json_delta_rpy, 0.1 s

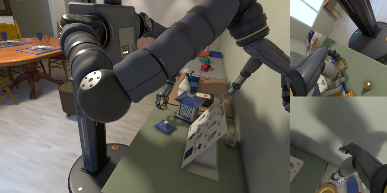R 593 -228 435, 0 0 -100, 100 0 0, 96, tips 15 -12 123, 21 106 124, 4 106 125, -13 107 122, -28 104 102. L 248 228 69, 20 -8 -98, 35 94 0, 39, tips 15 -19 124, 23 -73 126, 6 -73 125, -10 -41 57, -22 -41 52. Base. Camera 482 -662 607, -33 82 -47, 91 40 6

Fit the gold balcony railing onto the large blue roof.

{"left": {"position": {"x": 3.6, "y": 3.3, "z": 21.9}, "rotation": {"roll": 0.0, "pitch": -0.1, "yaw": 0.5}, "grip": 0.25, "ring": {"ring_x": -0.4, "ring_y": -1.2, "ring_z": -0.9}}}
